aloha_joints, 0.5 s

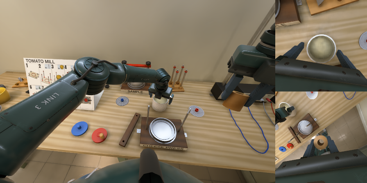R joints 137 59 -108 123 -59 97 -94, 332 -234 346, 0 0 -100, -42 -91 0, 39. L joints 90 -10 -119 50 -82 53 -142, 581 -91 72, 28 -12 -95, -40 -91 0, 110. Torso joints 492. Base. Head 5 42. Camera 113 7 546, 74 6 -67, 9 -100 0
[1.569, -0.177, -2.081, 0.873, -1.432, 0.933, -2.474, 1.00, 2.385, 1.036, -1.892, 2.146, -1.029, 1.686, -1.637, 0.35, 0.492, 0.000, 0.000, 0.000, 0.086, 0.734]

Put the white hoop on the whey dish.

[1.532, -0.199, -2.084, 0.814, -1.435, 0.924, -2.502, 1.00, 2.385, 1.036, -1.892, 2.145, -1.029, 1.686, -1.638, 0.31, 0.492, 0.000, 0.000, 0.000, 0.083, 0.734]
